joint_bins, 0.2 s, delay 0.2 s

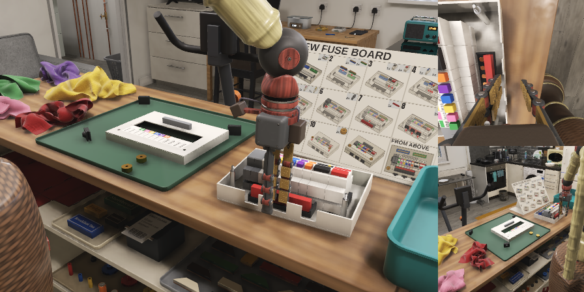R joints 33 25 29 83 0 44 35, 546 -337 51, -1 1 -100, -93 -38 1, 40. Torso joints 248. Base. Camera 24 -811 480, 58 70 -42, 77 -63 0

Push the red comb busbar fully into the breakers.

125 130 127 125 128 130 131 77 128 128 128 128
